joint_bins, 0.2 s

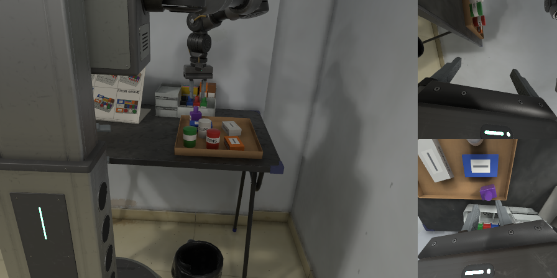R joints 89 37 -110 92 -70 -1 131, 538 -303 850, 0 0 -100, -25 97 0, 36. L joints 9 28 -122 118 46 0 -114, 81 -57 826, 30 -95 -9, -30 -18 94, 110. Torso joints 745. Base. Camera -674 -302 1193, 91 -5 -41, -2 -100 6

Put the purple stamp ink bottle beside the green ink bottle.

126 129 128 130 130 125 129 84 128 128 128 128 128 128 128 255 128 128 128 128
